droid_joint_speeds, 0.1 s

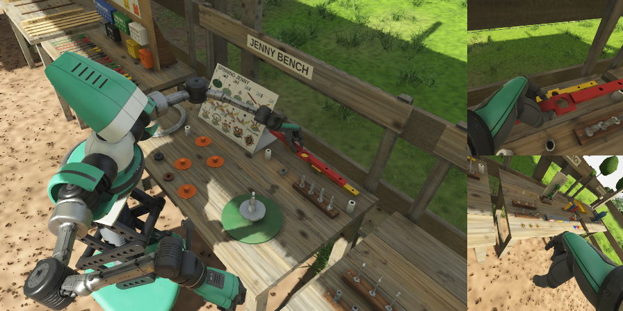R joints 112 76 -73 87 87 -81 6, 556 -441 284, 0 0 -100, 100 9 0, 42, tips 15 7 125, 15 86 125, 6 43 74, -10 41 65, -21 39 59. L joints 99 57 -89 83 52 -51 99, 720 335 129, 43 -36 -82, -66 -75 -2, 10, tips 15 -27 124, 16 -61 126, 7 -44 64, -10 -41 57, -21 -41 52. Torso joints 186. Base. Camera 644 -799 1081, -13 73 -67, 98 18 0

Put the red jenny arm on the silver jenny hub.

[-0.02, 0.01, -0.01, 0.01, 0.00, 0.02, 0.00, 0.57, 0.000, 0.000, 0.000, 0.000, 0.000, 0.000, 0.000, 0.000, 0.000, 0.000, 0.000, 0.000, 0.000, 0.000, 0.000, 0.18, 0.07, 0.10, 0.66, -0.10, -0.57, 0.37, 1.00, 0.000, 0.000, 0.000, 0.000, 0.000, 0.000, 0.000, 0.000, 0.000, 0.000, 0.000, 0.000, 0.000, 0.000, 0.000, 0.007, 0.000, 0.000, 0.00]
